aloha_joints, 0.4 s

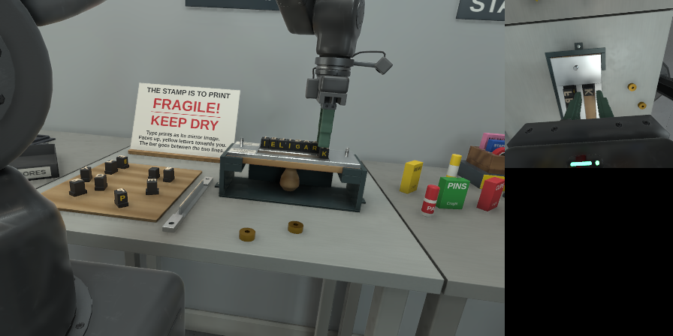R joints 25 45 76 0 58 66, 532 -294 126, 0 0 -100, -100 2 0, 27. Torso joints 468. Base. Camera -85 -207 251, 95 8 -31, 10 -99 6
[0.440, 0.788, 1.333, 0.004, 1.020, 1.151, 0.25, 0.468, 0.000, 0.000, 0.000]

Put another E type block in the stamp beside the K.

[0.351, 0.703, 1.450, 0.004, 0.990, 0.904, 0.25, 0.468, 0.000, 0.000, 0.000]
